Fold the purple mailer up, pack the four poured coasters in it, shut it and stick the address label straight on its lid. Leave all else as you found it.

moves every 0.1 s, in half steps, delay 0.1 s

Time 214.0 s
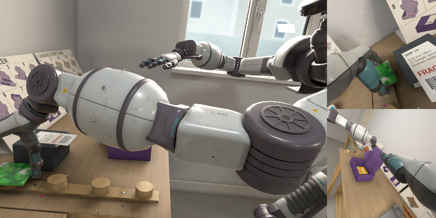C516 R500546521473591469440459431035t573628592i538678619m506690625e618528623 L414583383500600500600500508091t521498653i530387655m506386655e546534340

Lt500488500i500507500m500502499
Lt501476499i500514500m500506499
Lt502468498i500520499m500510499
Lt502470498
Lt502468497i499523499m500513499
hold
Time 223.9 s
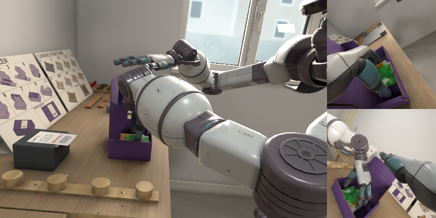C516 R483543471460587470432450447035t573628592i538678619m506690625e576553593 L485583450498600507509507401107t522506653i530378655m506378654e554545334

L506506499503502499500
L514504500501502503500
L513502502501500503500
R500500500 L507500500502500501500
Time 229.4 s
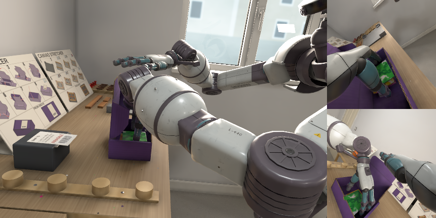C516 R483544471460587470431450447035t573628592i538678619m506690625e576553593 L483583456495600507505507400111t522506653i530373654m506376654e552546338

hold
hold
L502464501492502494500e482470509
L505432496485502490500e471446514
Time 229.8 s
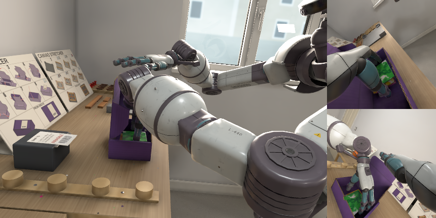C516 R483544471460587470431450447035t573628592i538678619m506690625e576553593 L484581456497600505504505400108t522506653i530377655m506378654e550544339

L511420474e488448492
L521434444e516464460
L532452418e537476436
L539470405499498497500e551484426
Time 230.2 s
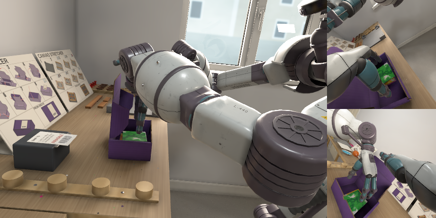C516 R483544471460587469431450447035t573628592i538678619m506690625e576553593 L488567446499600500504500400108t522506653i530377655m506378654e552535332

L530470404499494497500e554484428
L519460409498490499500e553478434
L510452419498478499500e548470441
L506448431498468499500
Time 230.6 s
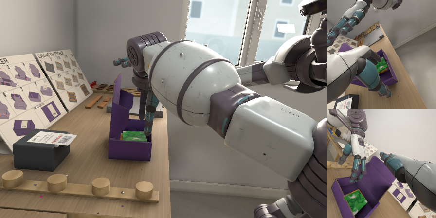C516 R483544471460587469431450447035t573628592i538678619m506690625e576553593 L493560428499600500510500401108t522506653i530377655m506378654e561533320

L505448440498466499500
L502452451498468499500
L499470473498480499500
L500490493498492499500
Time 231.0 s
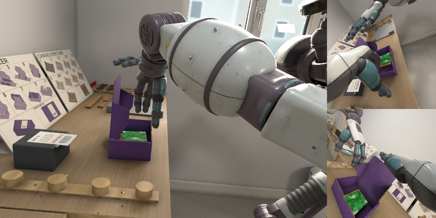C516 R483544471460587469432450447035t573628592i538678619m506690625e576553593 L494549416500600499534499406108t522506653i530377655m506378654e571525310

L499502502
hold
hold
hold
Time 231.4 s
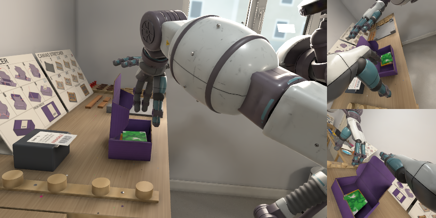C516 R483544471460587469431450447035t573628592i538678619m506690625e576553593 L493549416500600498535498406108t522506653i530377655m506378654e571525310

R502514465 L493482493500484500500t500497500i500504500m500504500
R501532438500502500500 L482466488499470497500t500494500i500507500m500507500
R504544449 L478458482499464497500t500491500i500509500m500510500
R508544481 L478460482498462499500t500490500i500510500m500510500e501470496
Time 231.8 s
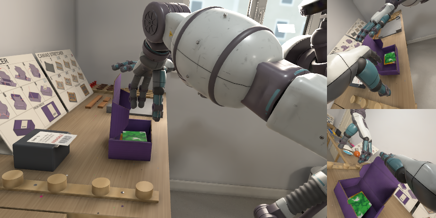C516 R483549462461587470431450448035t573628592i538678619m506690625e573559587 L491543414502600498551497414094t522500654i530385655m506385654e571522310

R528536502 L481458485497462501500t500490500i500510500m500511500e501468496
R550532505 L484456489497464501500t499490500i500510500m500511500e499472497
R555542504 L482458488498464499500t500490500i500510500m500511500
R548556501m500498503 L480462484498466499500t500491500i500505500m500505500
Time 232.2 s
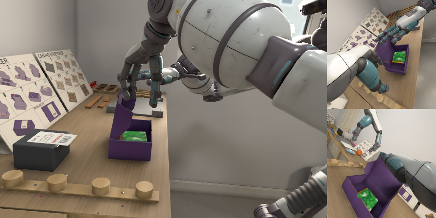C516 R492556463459586469432449448038t573628592i538678619m507694619e580564590 L487534411504600497573495432068t521487654i529398655m506399654e570516310

R529572500m499494508 L484480489497478501500t500498500i500505500m500504500
R510582500m499490514 L492494497t500498500i500504500
R484590499 L496502502500500500500t500497500m500502500
R465590498m498481527 Lt500497500
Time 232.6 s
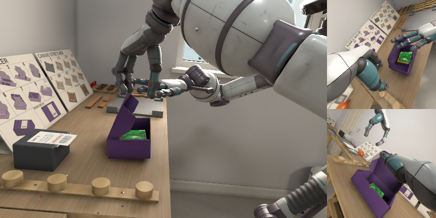C516 R496568463455583468435445449041t573628592i538678619m508701609e589571591 L486531409504600497579495439059t522482654i529404655m506403654e569514310

R466560496m497480525 Lt500489498i500507499m500504499
R489520502m497485517e483486500 Lt500500499i500501500m499500500
R525494517505498489500m497488512 Lt500502500i500498500m500499500
R555470536504494491500m500498503
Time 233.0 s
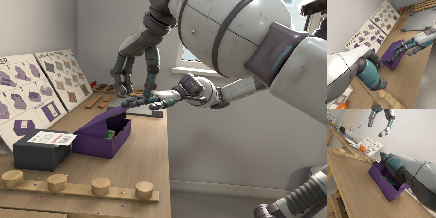C516 R493576463459586469432449447032t573628592i538678619m505682633e588572590 L484532409504600497579495439052t522478653i529407654m506405654e569515310

R563458553505492493500m501503498
R556458563506490492500m501507493 L498500506500498500500
R542458573507488490500 L481502535498484499500
R531456582507486490500m501505494 L462502566498470499500e442488552
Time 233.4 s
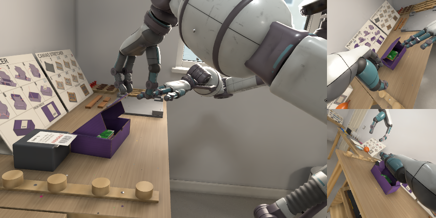C516 R507566477466589471434455440034t573628592i538678619m506687629e597555606 L484531412504600497582495443057t521481653i529404654m506403654e567514312

R519458593507484490500 L454502588499464497500e432484567
R510464599508482488500 L453500589498462499500e428484577
R498472601509482487500 L455500586498462499500e432486582
R488482601510480485500 L457502584498462499500e435486584
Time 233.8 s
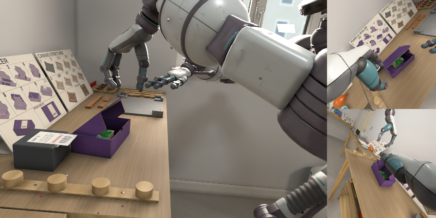C516 R510559497476593473439464430036t573628592i538678619m506690626e609535618 L474532430508600498594492467057t521481653i529404654m506403654e551512328

R476482602510480485500 L454496585499464502500
R471492599509480484500 L455506586497464501500
R462492598509480484500 L452498588499462502500
R459500591509482484500 L458502583500464500500
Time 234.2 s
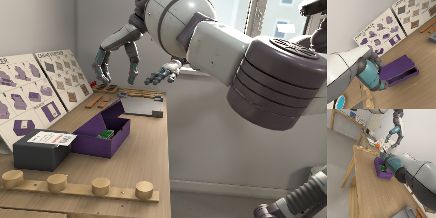C516 R506556516487596476446473420036t573628592i538678619m507690626e612530620 L465532445509600499599491490057t521481653i529404654m506403654e542509343

R471502556505488489500 L474500552500478500500e474484560
L490500518499492502500e491488523
R500498500503500499500
hold
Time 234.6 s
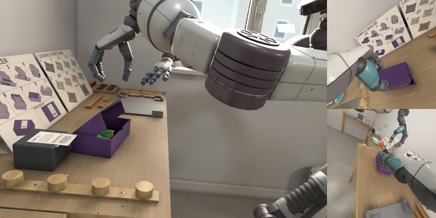C516 R501557526495597478451479416036t573628592i538678619m506690626e608531619 L460532455509600500599491504057t521481653i529404654m506403654e535506357

R500502500
hold
R496502502 L497500505
R496502502 L498500503
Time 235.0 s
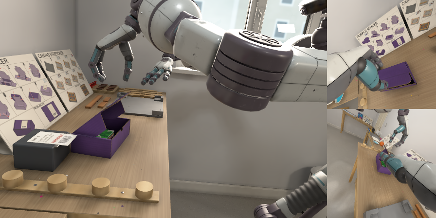C516 R501557526495598479450479416036t573628592i538678619m506690626e608530619 L460532455509600500600491504057t521481653i529404654m506403654e535506357

R496500502
R499500502
hold
hold
L518502498501502516500t500497500i500502500m500502500
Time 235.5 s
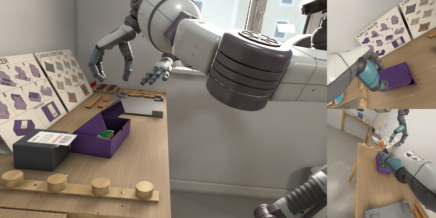C516 R501557526495598479450479416036t573628592i538678619m506690626e608530619 L460532455508600500600491504057t521481653i529404654m506403654e535506357

L539504496501504530500t500494500i500505500m500505500
L549506492501506537500t500491500i500509500m500508500
L548506494504506537500t500490500i500510500m500510500
L544512496502506536500t500498500i500501500m499500500e526520448
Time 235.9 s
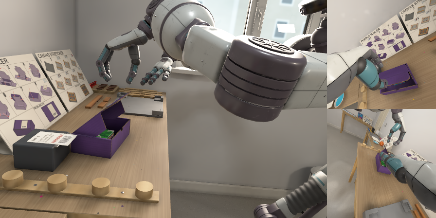C516 R501557526495598479450479416036t573628592i538678619m506690626e608530619 L466532454490600501600510501046t522475653i529409654m506408654e539509349

L538514497502506536500t501489498i500507499m500503499e524518458
L533514498502506536500t500499500i500503500m500502500e523524463
L528514498502506536500t500498500m500504500e523528467
L526518498502506536500t499503501i500499501m500500501e522534469
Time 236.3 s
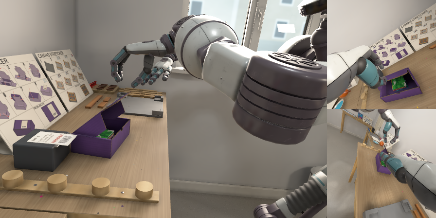C516 R501557526495598479450479416036t573628592i538678619m506690626e608531619 L473534454464593504593536497030t522466652i529417654m506413654e544514339

L521518498502506536500t500490498i500507498m500502499e521538473
L516520499502506536500t499500500i501501500m500501500e520540478
L513522499502506536500t500498500i500502500e521542480
L512526501501506537500t500504501i500497501m500501501e520546482
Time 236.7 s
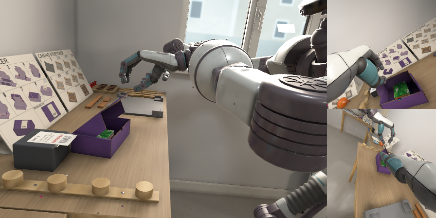C516 R501557526495598479450479416036t573628592i538678619m506690626e608531619 L477537453440580507580560494024t522463652i530420654m506415654e549521333

L508528498501504537500e520550485
L506530499504506537500e522554489
L504528501502506536500e521548488
L504520501501504523500t500501500
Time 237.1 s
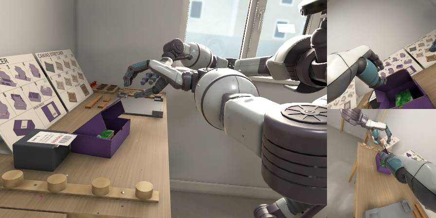C516 R501557526495598479450479416036t573628592i538678619m506690626e608531619 L479542454420559512558581492029t521466653i530417655m506416655e554534329

L500508500
hold
hold
hold
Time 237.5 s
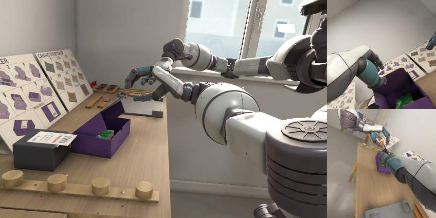C516 R501557526495598479450479416036t573628592i538678619m506690626e608531619 L479543454416553513552585492030t521467653i530417655m506416655e555535329

hold
L499500497
L501500496
hold
hold
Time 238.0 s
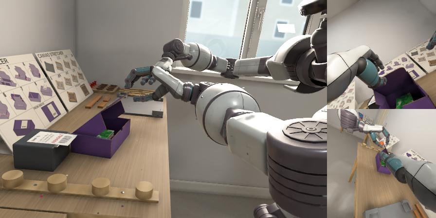C516 R501557526495598479450479416036t573628592i538678619m506690626e608531619 L479543453416553513552585492030t521467653i530417655m506416655e555535328

hold
L487508501t500498500i500502500m500503500
L473516501t500495500i500505500m500505500
L467520502m500505500e495502507
L467518499t500496500i500505500m500505500
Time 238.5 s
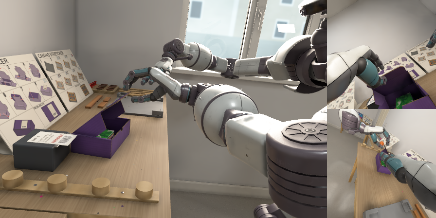C516 R501557526495598479450479416036t573628592i538678619m506690626e608531619 L476545454416553513552585492025t521465653i530420655m506419655e555536329

L468516500t500497500i500505500m500505500
L470516501t500497500i500505500m500505500
L482510502t500496500i500505500m500505500
Lt500496500i500505500m500506500
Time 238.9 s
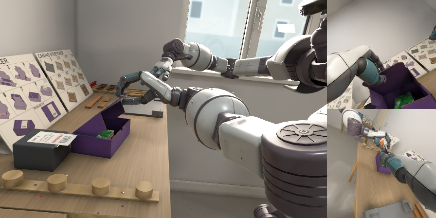C516 R501557526495598479450479416036t573628592i538678619m506690626e608531619 L469549454416553513552585492013t522460653i530427655m506426655e554538331

Lt500496500i500506500m500506500
Lt500496500i500506500m500506500
Lt500496500i500505500m500505500
Lt500496500
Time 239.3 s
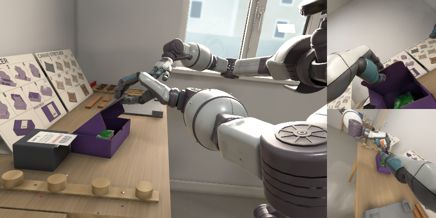C516 R501557526495598479450479416036t573628592i538678619m506690626e608531619 L469549454416553513552585492002t522456653i530433655m506433655e554538331

L498502499t500497499i500503499m500502499
Lt501491497i500507497m500503498
Lt501485494i500510495m501505496
Lt501484495
L497498501t501484495i499511496m500506497
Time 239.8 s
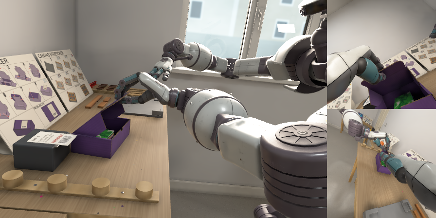C516 R501557526495598479450479416036t573628592i538678619m506690626e608531619 L469549454416553513552585492000t522454653i530435654m506435654e554538331

L484486501501500503500
L469476506500500507500e488488511
L459476506500500510500e485486514
L457480507502500511500
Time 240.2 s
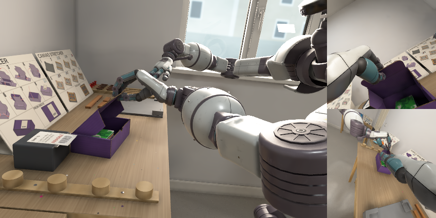C516 R501557526495598479450479416036t573628592i538678619m506690626e608531619 L466546454415551513550586492000t522453653i529435655m505434654e553537332

L454484507504500512500
L452488506503500514500
L449496506501500513500e488506521
L449496506501500513500e487504523
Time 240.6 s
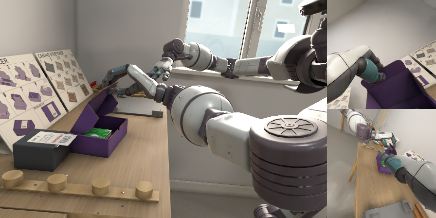C516 R501557526495598479450479416036t573628592i538678619m506690626e608531619 L455542456411543514542590493000t522453653i529435655m505434655e550537336

L449500506503500514500e487510525
L448508505503500514500e489514524
L447514503503500514500e489518526
L449518504504500512500e488522531
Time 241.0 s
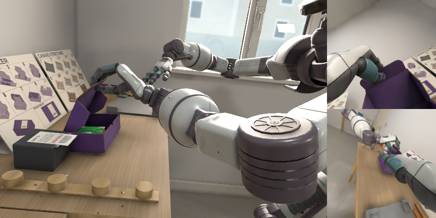C516 R501557526495598479450479416036t573628592i538678619m506690626e608531619 L446541458408535514535594494000t521453653i529434655m505435654e547538341

L449522504504500512500i500514494m501506498e490522529
L453524504501502513500e491520528
L471520504
hold
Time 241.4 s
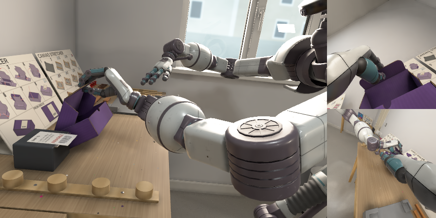C516 R501557526495598479450479416036t573628592i538678619m506690626e608531619 L434545459405527514526596495000t522452653i531434655m505434655e545543347

L499502502502500501500
hold
L500502500
hold
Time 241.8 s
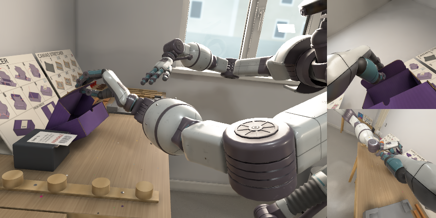C516 R501557526495598479450479416036t573628592i538678619m506690626e608531619 L434545459405526515526596496000t522452653i531434655m506434655e545543347

L500502500
L511500498498500492500
L526500498497498483500
L534498497498498479500e505478479
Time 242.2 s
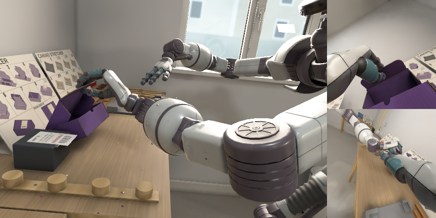C516 R501557526495598479450479416036t573628592i538678619m506690626e608531619 L436545459406531515530595495000t522452653i531434655m506434655e546542345

L534500497496500478500e505474479
L532504495496500478500e505474479
L529508496497500476500
L525510495497500476500
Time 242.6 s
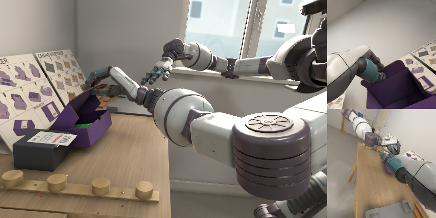C516 R501557526495598479450479416036t573628592i538678619m506690626e608531619 L444546458412545513545589493000t522452653i531435655m506434655e547537341

R498502496 L525512495497498476500
R496514478502502497500 L527512497496498481500
R495526458503504495500 L527508499497498486500e499484494
R496530446503506492500 L535502502498496489500e498488499
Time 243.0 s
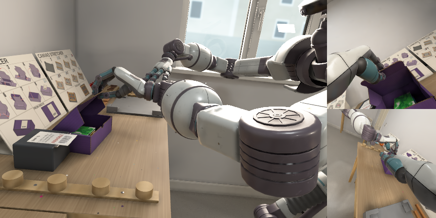C516 R501558525496598480450480416036t573628592i538678619m506690626e607532618 L450548457419557511557582492000t522453653i531435654m506435655e547535339

R499530446503506492500 L542498502498494492500e498494503
R499528446503504495500 L547498506e499498502
R497530447503504495500 L546498507499496497500e498502503
R495530448505504493500e461514478 L544498506499494497500e497502505
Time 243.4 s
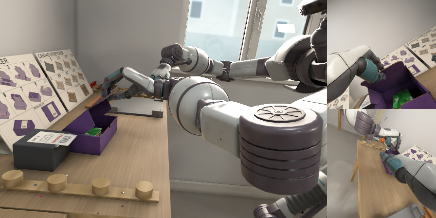C516 R500566512501598483445486418036t573628592i538678619m506690626e597537613 L459549458422562508561579493000t522453653i531435654m506435655e547533339

R496530446503504492500 L546498507
R494528445502506494500 L546496507499496497500
R496528449503506495500 L543496505
R500518468502502497500 L527496504500496500500
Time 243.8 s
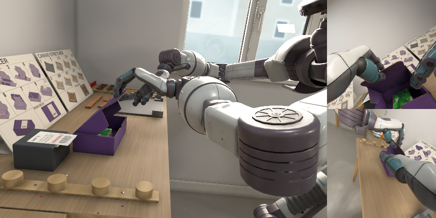C516 R499572500506599485441491420036t573628592i538678619m506690626e589541607 L469548459423563506563578495000t522453653i531435654m506435655e547535340

hold
L501498503
Lt502484494i499511496m501507496
R500500500
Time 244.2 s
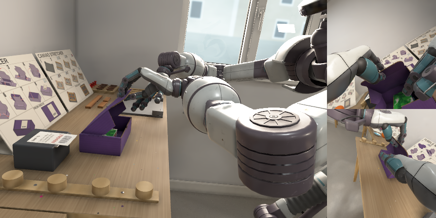C516 R499574498507599486441492420036t573628592i538678619m506690626e588542606 L471548459422563505563578496000t522454653i531436654m506435655e547535340

hold
R501500498
R502498497
hold
hold
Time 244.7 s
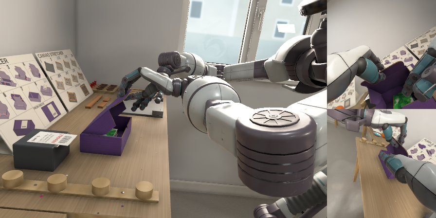C516 R500573497507599485441492420036t573628592i538678619m506690626e588542606 L471548459422563505563578496000t522454653i531436654m506436654e547535340

hold
R490512479495514497500
R480522455488528492500
R469532440488530489500
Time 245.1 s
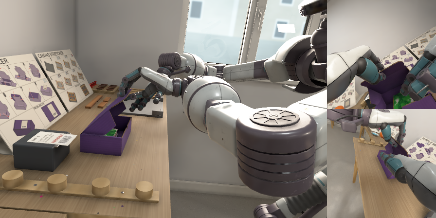C516 R499575494508598483435492424036t573628592i538678619m506690626e587542606 L471548460422563505563578496000t522454653i531436654m506436654e547535340

R463534438488528492500
R459536443493518495500e463528462
R458534452496508499500e461522461
R460532456
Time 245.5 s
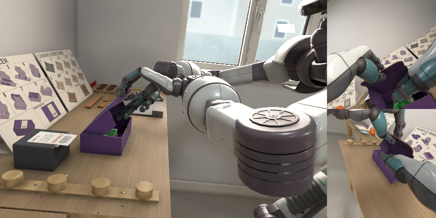C516 R490583480510596475423491437036t573628592i538678619m507690626e578550596 L471548460422563505563578496000t522454653i531436654m506436654e546535341

R465536459
R475538466
R487542477
R497542486
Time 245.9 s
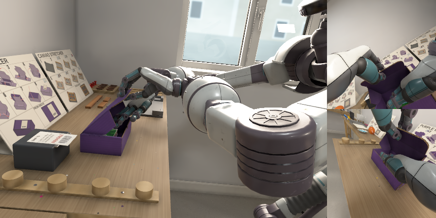C516 R484590473510596474423491437036t573628592i538678619m506690626e573554590 L471548459422563505563578496000t522454653i531436654m506436654e546535341

R503538492
R504524498
hold
Rm499496505
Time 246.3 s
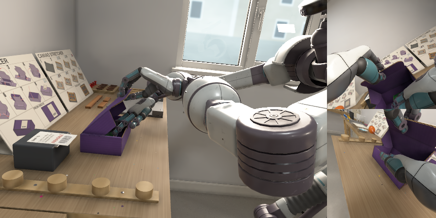C516 R485595472507596473423488437038t573628592i538678619m507694621e574558589 L471548460422563505563578496000t522454653i531436654m506436654e547535340

R500508500m498495506
R500510500m498494507 Lt503480493i498513495
R501516498m498493508 Lt504471488i498518492m500509495
R505520496m498492509 L497498501t504470487i499519491
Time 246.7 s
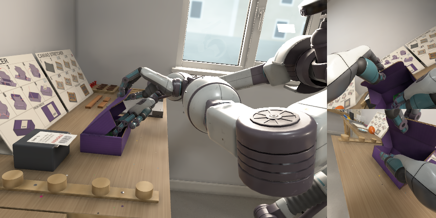C516 R484596472506596473423487437037t573628592i538678619m507693621e575558589 L471548460422563505563578496000t522454653i530436655m506436654e547535340

R504520498m497492509 L483486500498496492500t505470487m501510494e489478509
L468472500499492484500i502518492e480462518
L458468500499494480500
Ri500499501m498489513 L456470501501498481500
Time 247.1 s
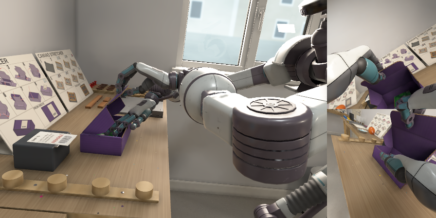C516 R485597472505596472423486438038t573628592i538678619m507694620e576559590 L467544460427568502568573498000t522453653i530436654m507436654e544532343

Rm498488514 L454474503500500483500t503471488i497519491
Rm498487515 L452476503499502484500e487468515
Rm498488513 L451480505499502487500e488470514
R503516499m498487514 L449486506501502491500i491520490m500509496e490480515
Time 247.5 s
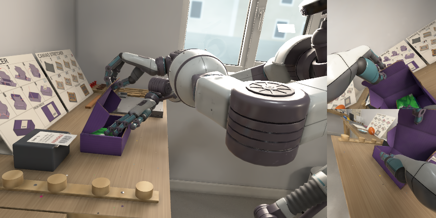C516 R485596471504596471423485438037t573628592i538677620m506693621e576559590 L458539459436577501577564498000t525454653i538438654m507437654e542525345

Rm498487515 L449496506500502500500e493496514
L449504506500500510500e495508511
Rm498485516 L451514500501500523500t505470488i498520491m500511495e500524507
Rm498486516 L454520500502500528500e503534502
